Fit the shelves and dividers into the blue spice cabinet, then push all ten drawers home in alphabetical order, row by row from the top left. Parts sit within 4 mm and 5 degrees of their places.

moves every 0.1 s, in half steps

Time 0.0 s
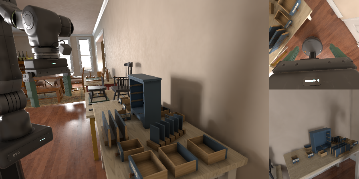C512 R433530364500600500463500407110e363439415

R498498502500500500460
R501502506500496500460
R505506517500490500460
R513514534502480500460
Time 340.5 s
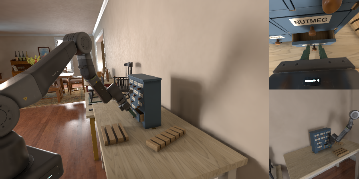C512 R495598493553583518533500405030e433480431

R535496510
R535496510
R531496509
R523496506
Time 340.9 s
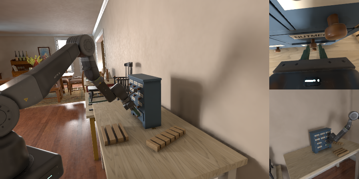C512 R502597495553583518533499406030e436482432

R514498502
hold
R502498500
hold
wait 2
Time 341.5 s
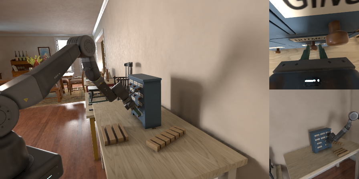C512 R503597495553583518533499406030e436483432

R493496495
R481490491500500500540
R466482487
R454472483
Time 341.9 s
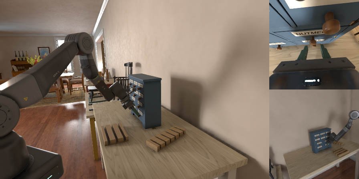C512 R498595494553583518533499406055e434480431

R454452483
R456430483
R454408483498500500500
R450394480498502500500
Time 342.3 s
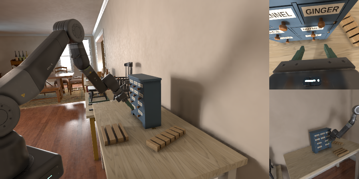C512 R488578490554583518533499406070e427467425

R450388482
R452388482
R456396483500498500500
R462408486
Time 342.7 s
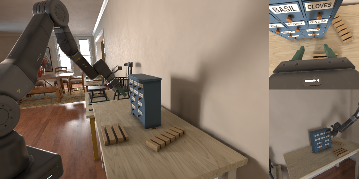C512 R478556487554582518533499406070e416452413

R468428487
R471446489
R481464491
R489478492
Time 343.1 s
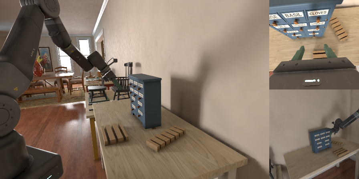C512 R473545485554582518533499406070e411445406

R495490495
R498496498
R500498498502500500500
hold
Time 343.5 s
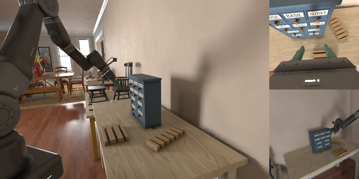C512 R472545485554582518533499406070e411444405

hold
hold
hold
hold
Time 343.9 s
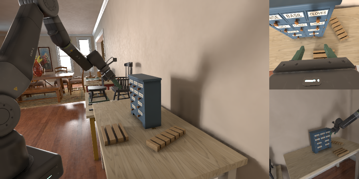C512 R472545485554582518533499406070e411444405

hold
hold
hold
hold
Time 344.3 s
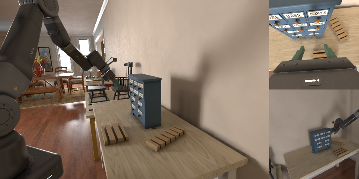C512 R472545485554582518533499406070e411444405

done
